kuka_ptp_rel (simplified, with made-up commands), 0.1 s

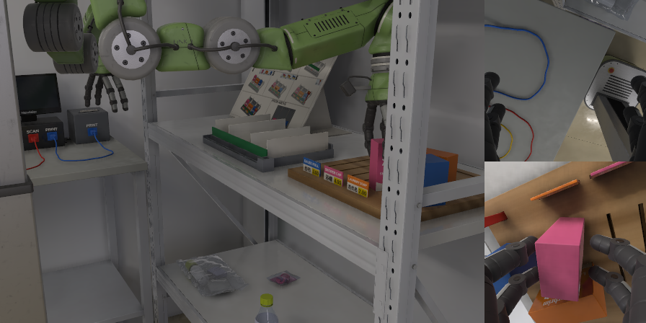R joints 13 9 69 27 39 -133 -38, 558 -353 91, -5 -17 -98, 31 93 -18, 50, tips 18 -33 147, 18 33 147, -18 33 146, -18 -33 147. L joints 65 -34 89 56 58 -145 101, 238 524 82, 0 0 -100, 32 -95 0, 126, tips 18 74 147, 18 -74 147, -18 -74 147, -18 74 147. Torso joints 818. Base. Camera -166 -1137 359, 45 85 -27, 89 -46 -1

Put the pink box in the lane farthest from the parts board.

R: PTP_REL {A1 -0.01, A2 -0.05, A3 -0.56, A4 0.20, A5 -0.44, A6 0.69, A7 -0.37}
R: GRIP(43.7)
R: SET_thumb({thumb_x 0.0, thumb_y 2.6, thumb_z 0.0})
R: SET_index({index_x 0.0, index_y -2.6, index_z 0.0})
R: SET_middle({middle_x 0.0, middle_y -2.6, middle_z 0.0})
R: SET_ring({ring_x 0.0, ring_y 2.6, ring_z 0.0})
